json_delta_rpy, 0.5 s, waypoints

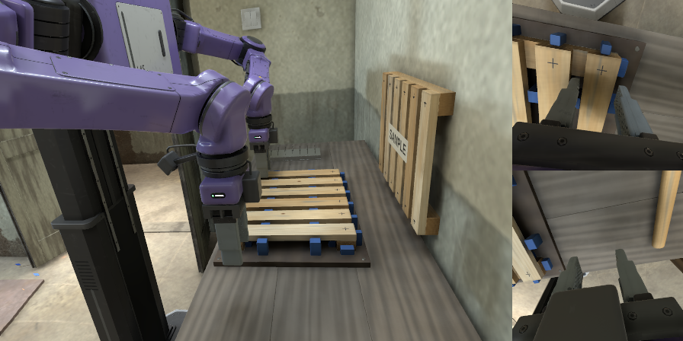R 353 -307 913, 0 0 -100, 2 -100 0, 47. L 333 127 862, 0 0 -100, -1 100 0, 47. Base. Camera 476 -708 1193, -18 91 -36, 98 16 -10

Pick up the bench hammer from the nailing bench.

{"right": {"position": {"x": -0.2, "y": 0.0, "z": -0.1}}, "left": {"position": {"x": 25.3, "y": 54.6, "z": 42.7}, "rotation": {"roll": -1.7, "pitch": -6.2, "yaw": -17.2}}}
